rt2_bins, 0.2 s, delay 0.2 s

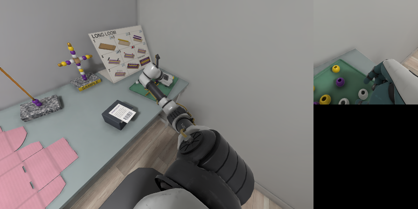R 437 -660 55, 32 -49 -81, -84 -54 -1, 22, tips 15 21 125, 15 73 125, 6 43 75, -10 41 66, -21 39 59. Base. Head -51 43. Camera 116 -70 534, 35 -57 -75, -77 -63 12

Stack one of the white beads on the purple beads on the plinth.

0 128 128 120 128 128 128 198 128 128 128 128 128 128 128 128 128 128 128 128 128 128 128 128 128 128 128 128
